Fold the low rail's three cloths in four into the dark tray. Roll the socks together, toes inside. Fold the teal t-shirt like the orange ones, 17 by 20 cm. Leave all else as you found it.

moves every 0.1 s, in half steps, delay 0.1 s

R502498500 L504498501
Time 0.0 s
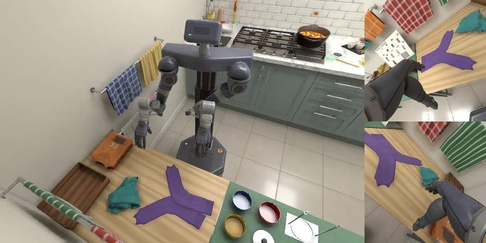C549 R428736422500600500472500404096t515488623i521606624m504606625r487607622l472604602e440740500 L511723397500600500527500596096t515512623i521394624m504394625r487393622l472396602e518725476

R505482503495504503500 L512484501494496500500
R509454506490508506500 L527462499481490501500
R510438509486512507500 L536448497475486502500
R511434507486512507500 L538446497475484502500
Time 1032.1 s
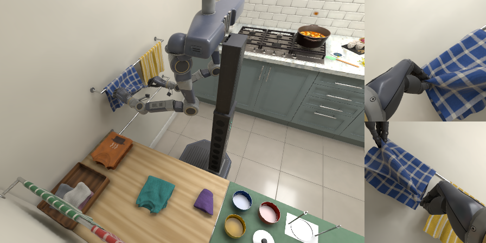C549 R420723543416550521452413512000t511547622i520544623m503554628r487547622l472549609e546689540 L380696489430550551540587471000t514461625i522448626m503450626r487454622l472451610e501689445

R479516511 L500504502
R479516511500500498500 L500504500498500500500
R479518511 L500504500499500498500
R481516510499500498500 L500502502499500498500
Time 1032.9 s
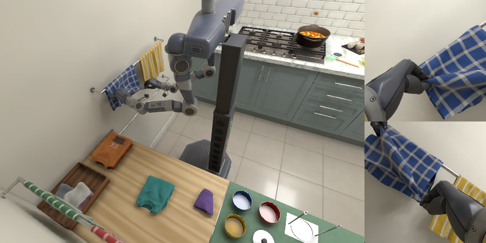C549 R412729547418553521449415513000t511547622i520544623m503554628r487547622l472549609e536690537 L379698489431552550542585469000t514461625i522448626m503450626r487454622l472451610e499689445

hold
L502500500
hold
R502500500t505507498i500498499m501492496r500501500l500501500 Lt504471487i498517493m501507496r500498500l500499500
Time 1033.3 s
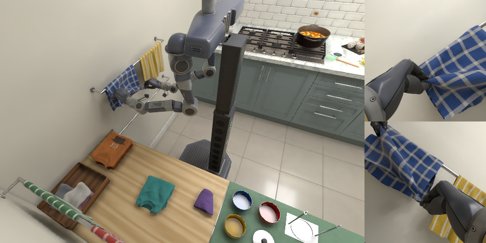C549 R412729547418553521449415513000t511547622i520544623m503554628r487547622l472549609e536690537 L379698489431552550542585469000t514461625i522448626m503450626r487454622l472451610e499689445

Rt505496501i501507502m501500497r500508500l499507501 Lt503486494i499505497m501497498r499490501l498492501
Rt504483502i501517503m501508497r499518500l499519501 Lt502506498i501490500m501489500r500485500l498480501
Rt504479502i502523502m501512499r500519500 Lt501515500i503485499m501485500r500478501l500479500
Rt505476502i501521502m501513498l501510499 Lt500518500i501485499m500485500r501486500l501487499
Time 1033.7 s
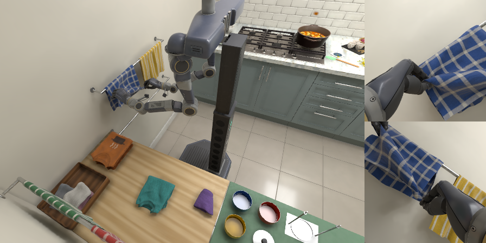C549 R412730547418553521449415513000t511545622i521547624m503558627r487556622l471558611e536690537 L379698489431552550542585469000t515460624i520445626m504446625r487445622l471442611e499689445

Rt501489500i499512499m501508499r501506500l502505499 Lt500511501m500490500r501493499l502495499
Rt500496500i499504499m500503499l501504499 Lt500503500i500497500m500496500r500499499l501499499
hold
Rt500501500 Li500501500
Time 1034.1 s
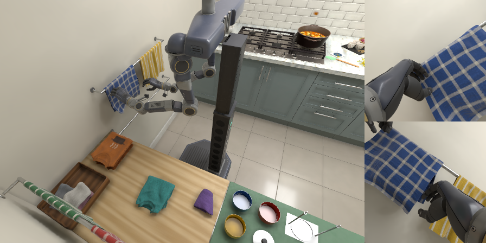C549 R412730547418553521449415513030t515524624i521568625m504569625r488569622l473570610e536690537 L379698489431552550542585469031t515476624i521430625m504431625r488431622l473429609e499689445

hold
hold
hold
hold
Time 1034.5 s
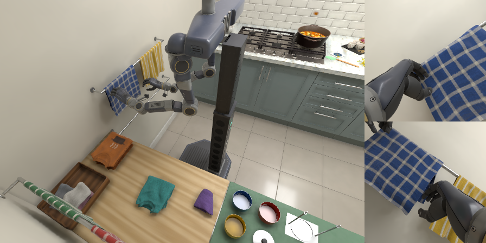C549 R412729547418553521449415513029t515525624i521569625m504569625r488569622l472571609e536690537 L379698489431552550542585469030t515475624i521431625m504431625r487431622l473429609e499689445

hold
hold
hold
hold
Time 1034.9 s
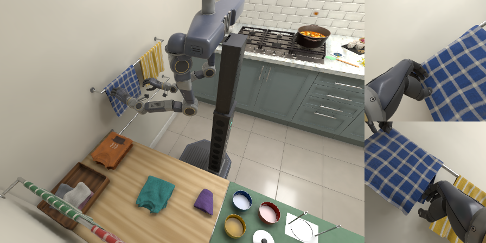C549 R412730547418553521449415513029t515525624i521569625m504569625r488569622l472571609e536690537 L379698489431552550542585469030t515475624i521431625m504431625r487431622l473429609e499689445

hold
hold
hold
R509494496 L510494494
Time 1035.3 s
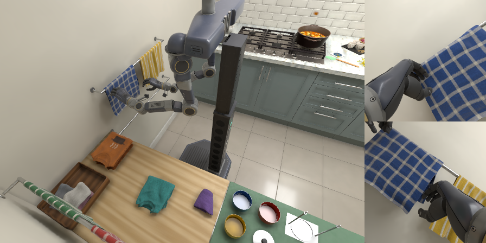C549 R412729547418553521449415513029t515525624i521569625m504569625r488569622l472571609e536690537 L379698489431552550542585469030t515475624i521431625m504431625r487431622l473429609e499689445

R518492494 L517492490
R522492493 L519492488
R522490493 L519490488
R520490495 L519492490
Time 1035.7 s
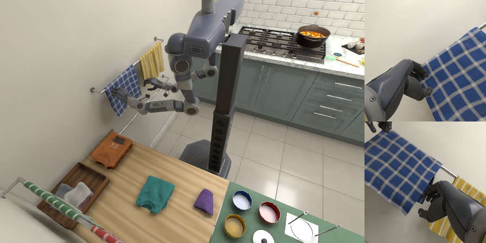C549 R415728546418553521449415513029t515525624i521569625m504569625r488569622l472571609e539690538 L381697487431552550542585469030t515475624i521431625m504431625r487431622l473429609e502689445

R520492495 L519492490
R520492493 L518492488
R520490493 L518490488
R520490493 L519492490
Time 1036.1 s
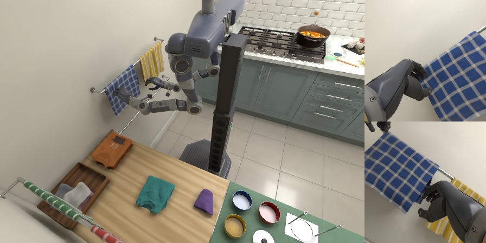C549 R419726545418553521449415513029t515525624i521569625m504569625r488569622l472571609e544689539 L385695485431552550542585469030t515475624i521431625m504431625r487431622l473429609e506688446

R522490493 L519490488
R527484490500500498500 L526490486499502498500
R530476487499500496500 L533490484497504495500
R533474486499500496500 L535490482497504495500
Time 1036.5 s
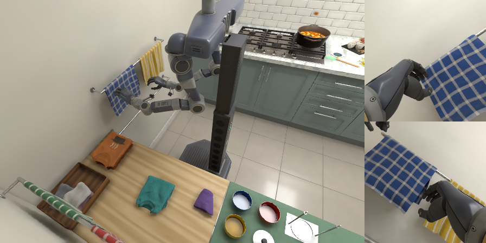C549 R424724543418554521448416513029t515525624i521569625m504569625r488569622l472571609e550688541 L390693482432553550543585468030t515475624i521431625m504431625r487431622l473429609e510687448

R535474486499500496500 L535490482497502497500
R535474486499500496500 L535490482497502497500
R533474484499500496500 L535490484495504495500
R533474484499500496500 L533488484e521490514
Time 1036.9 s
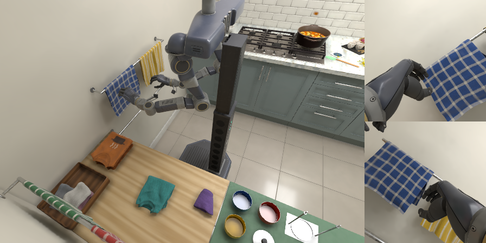C549 R431718540420557520445418514029t515525624i521569625m504569625r488569622l472571609e558686543 L397691479435557550545582465030t515475624i521431625m504431625r487431622l473429609e516685449

R535474486499500496500 L534488482497502495500
R535474486499500496500 L535490482497504495500
R531476485499500496500e534486490 L533492484497504495500
R519484490499500496500 L521494491
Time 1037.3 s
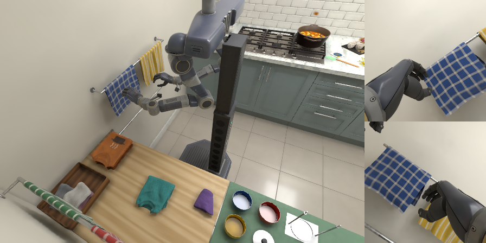C549 R438713537423560520442420515029t515525624i521569625m504569625r488569622l472571609e566683543 L405689475438560550547580462030t515475624i521431625m504431625r487431622l473429609e521682452

hold
hold
hold
hold
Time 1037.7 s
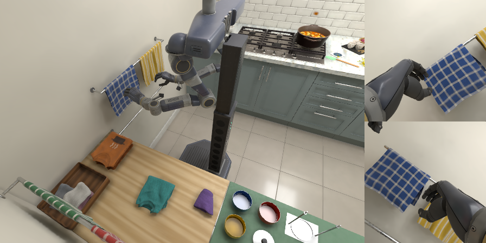C549 R441711536424562519440421515029t515525624i521569625m504569625r488569622l472571609e569682542 L408688474439562550548579461030t515475624i521431625m504431625r487431622l473429609e523681452

hold
hold
hold
hold
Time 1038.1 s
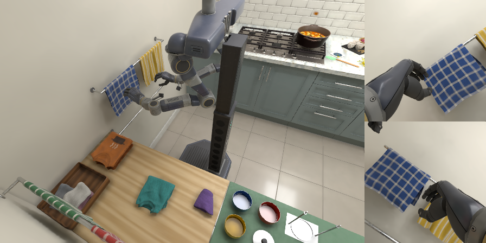C549 R441711536424562519440421515029t515525624i521569625m504569625r488569622l472571609e569682542 L407689474439562550548579461030t515475624i521431625m504431625r487431622l473429609e523681452

hold
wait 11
Le502500492
Le506500477
Le507498465
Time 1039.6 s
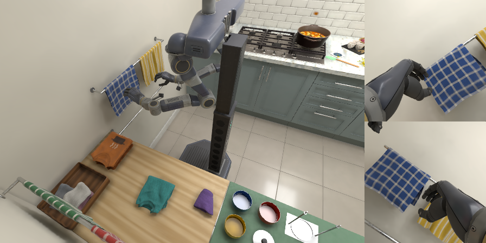C549 R440711536424562519440421515029t515525624i521569625m504569625r488569622l472571609e569682542 L407689474439562550548579461030t515475624i521431625m504431625r487431622l473429609e523681451

Le508498461
Le506498460
Le506496460
Le504494460
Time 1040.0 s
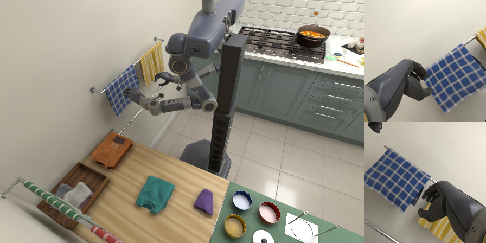C549 R440711536424562519440421515029t515525624i521569625m504569625r488569622l472571609e569682542 L407689474439562550548579461030t515475624i521431625m504431625r487431622l473429609e525681443

Le503494457
Le503494457
Le501494457
Le499492454
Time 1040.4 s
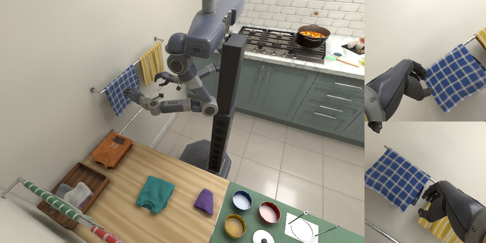C549 R440711536424562519440421515029t515525624i521569625m504569625r488569622l472571609e569682542 L407689474439562550548579461030t515475624i521431625m504431625r487431622l473429609e525680434

Le497490454
Le497488456
Le495488455
Le493488455
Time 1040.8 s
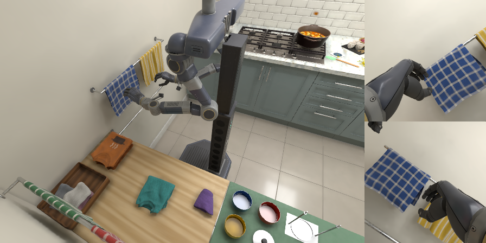C549 R441711536424562519440421515029t515525624i521569625m504569625r488569622l472571609e569682542 L407688474439562550548579461030t515475624i521431625m504431625r487431622l473429609e524678424

Le490488456
R504496501t500490500i500510500m500509500r500510500l500509500 L504496499500496500500t500509500i500491500m500491500r500491500l500491500e497486464
R508492502499502498500t500482500i500518500m500516500r500518500l500518500 L509492498499490498500t500517500i500483500m500484500r500484500l500482500e510484478
R512490503497502495500t500476500i500524500m500520501r500518501l500522497 L515488500497488495500t500524500i500476500m500480501r500477500l500479498e516484486
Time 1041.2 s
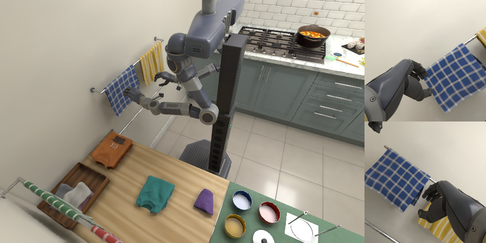C549 R441711536424562520440422515040t515520624i521574625m504574625r488575622l472577610e569682542 L408688473438562549549578462039t515480624i521426625m504426625r487426622l473423609e523675414

R514490503499502496500t500475500i500525500m500526500r500520500l500520494 L515486500497486495500t500523500i500475500m500475500r501478501l500480494e516482487
R514490503499502496500t500481499i500518499m500521500r500520499l501511495 L513486499499486496500t500518499i500483499m500478499r500482499l500486494
R511490505497502495500t500489498m500514499r500515499 L513488497500486494500t500512498m500486499r500489499l499490495
R509490504497502495500i500503499r500508499l499506497 L513488497500486494500i500497499r500492499
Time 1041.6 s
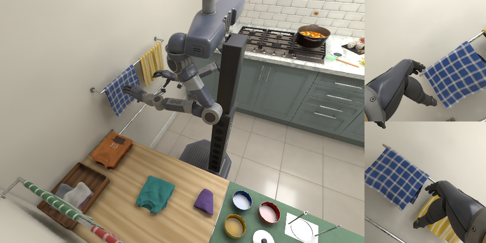C549 R444709537427565520437424517096t515491624i521603625m504603626r488602622l473599605e572681540 L410686473436565541556576466095t515507624i521398626m504397625r488399622l472398604e526671411

R510488502500502494500 L513486499499486496500r500496500
R512488503500502494500 L511488499497486495500t500502500
R512490503499502496500r500501500l500501499 L513488499497488495500
R512490503499502496500 L513486499499488496500
